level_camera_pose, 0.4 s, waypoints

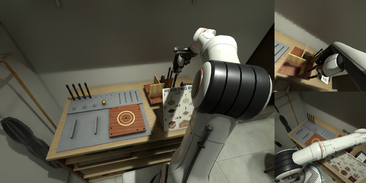R 277 439 688, 0 100 0, -3 0 100, 4, tips 22 53 176, 34 78 178, 9 79 178, -14 61 80, -31 59 72. Base. Camera 1568, 0 67 74, 100 0 0
R569610422500600500497500600004t500500500i500500500m500500500r500500500l500500500 B500500500

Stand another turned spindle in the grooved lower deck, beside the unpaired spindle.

R573624417501600500497500600000t502508498i499496499m500496498l501500500
